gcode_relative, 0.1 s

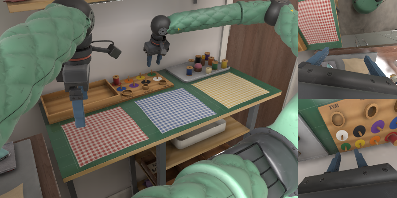R 839 6 94, 35 0 -94, 1 100 1, 42. L 378 469 253, 3 7 -100, -94 34 0, 110. Base. Camera -142 564 574, 75 -40 -52, -49 -87 -4

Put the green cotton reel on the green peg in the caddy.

T1 G91 G1 X-4.8 Y-22.0 Z-0.1
T2 G91 G1 X0.0 Y-0.4 Z-0.1
